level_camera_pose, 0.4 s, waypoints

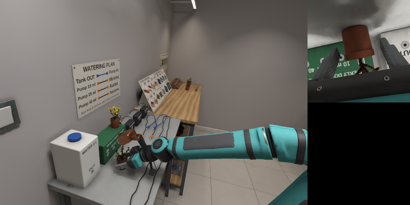R -116 532 598, -81 53 25, -29 0 -96, 76. Camera 1420, 2 35 94, 100 -6 0
R471633400419553525471500404076

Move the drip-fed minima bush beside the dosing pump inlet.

hold
